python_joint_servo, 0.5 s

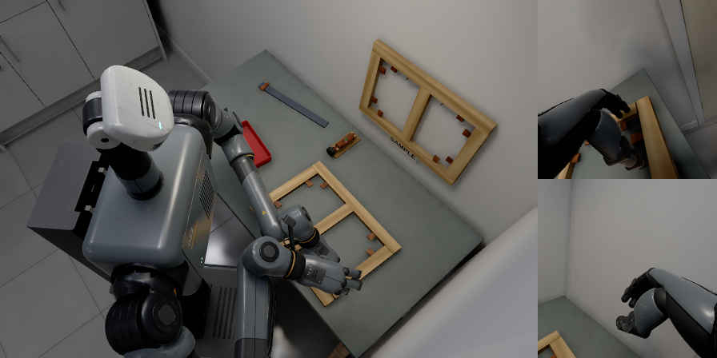R joints 35 46 -80 137 -24 -100 122, 445 -38 293, 52 25 -82, 80 -47 37, 25, tips 17 26 123, 25 67 124, 6 68 124, -13 40 67. L joints 1 36 -57 115 -2 -51 34, 398 34 50, 3 -1 -100, -82 57 -3, 78, tips 16 0 124, 28 -94 125, 6 -94 125, -13 -40 67. Torso joints 787. Base. Camera 333 -320 1226, -9 48 -87, 99 10 -5
right.servo_j([0.608, 0.796, -1.397, 2.389, -0.420, -1.750, 2.124])
right.gripper.move(0.025)
right.move_thumb(0.017, 0.026, 0.123)
right.move_index(0.025, 0.067, 0.124)
right.move_middle(0.006, 0.068, 0.124)
right.move_ring(-0.013, 0.040, 0.067)
left.servo_j([0.016, 0.620, -1.000, 2.000, -0.035, -0.884, 0.595])
left.gripper.move(0.078)
left.move_thumb(0.016, 0.000, 0.124)
left.move_index(0.028, -0.094, 0.125)
left.move_middle(0.006, -0.094, 0.125)
left.move_ring(-0.013, -0.040, 0.067)
torso.move(0.787)
base.move(0.000, 0.000, 0.000)

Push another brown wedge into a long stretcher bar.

right.move_thumb(0.016, 0.025, 0.123)
right.move_index(0.025, 0.068, 0.124)
left.servo_j([-0.119, 0.426, -0.948, 1.941, -0.338, -1.028, 0.852])
left.gripper.move(0.079)
left.move_thumb(0.017, 0.001, 0.124)
left.move_index(0.027, -0.094, 0.125)
left.move_middle(0.006, -0.095, 0.125)
left.move_ring(-0.013, -0.040, 0.066)
